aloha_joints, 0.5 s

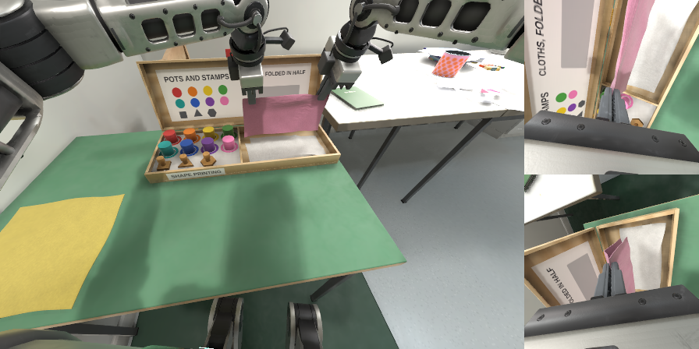R joints 110 24 -106 65 -79 68 -63, 634 -128 180, 40 14 -91, -89 -19 -42, 2. L joints 105 17 -94 74 -99 83 -21, 592 67 181, 43 4 -90, -88 -19 -43, 3. Torso joints 234. Base. Head 4 47. Camera 120 6 386, 68 5 -73, 7 -100 0
[1.835, 0.296, -1.637, 1.291, -1.724, 1.441, -0.362, 0.02, 1.914, 0.412, -1.842, 1.131, -1.383, 1.179, -1.091, 0.02, 0.234, 0.000, 0.000, 0.000, 0.070, 0.819]

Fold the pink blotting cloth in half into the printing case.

[1.778, 0.243, -1.678, 1.126, -1.832, 1.306, -0.439, 0.01, 1.812, 0.290, -1.825, 0.883, -1.426, 1.055, -1.195, 0.02, 0.234, 0.000, 0.000, 0.000, 0.070, 0.819]
